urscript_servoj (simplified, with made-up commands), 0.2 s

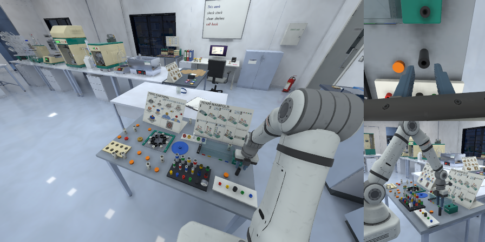R joints 6 28 120 0 32 -6, 504 -47 90, -1 0 -100, 0 -100 0, 33. Torso joints 480. Base. Camera 8 174 746, 77 22 -60, 28 -96 0
servoj([0.1052, 0.4808, 2.1007, 0.0001, 0.5669, -0.1052])
rq_move(180)
set_torso([0.480])
set_base([0.000, 0.000, 0.0000])

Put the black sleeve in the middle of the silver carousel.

servoj([0.1062, 0.4968, 2.1011, 0.0000, 0.5462, -0.1062])
